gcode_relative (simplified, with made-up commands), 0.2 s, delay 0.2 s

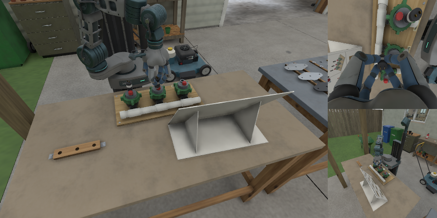R 411 130 195, 0 0 -100, -78 63 0, 21, tips 0 -20 156, 20 0 157, 0 20 157, -20 0 157. Base. Camera 1021 -12 647, -67 19 -72, 28 96 -1

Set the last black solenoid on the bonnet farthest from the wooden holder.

G91 G1 X-18.7 Y43.9 Z5.8 A0.3 B0.2 C14.7 S6.4
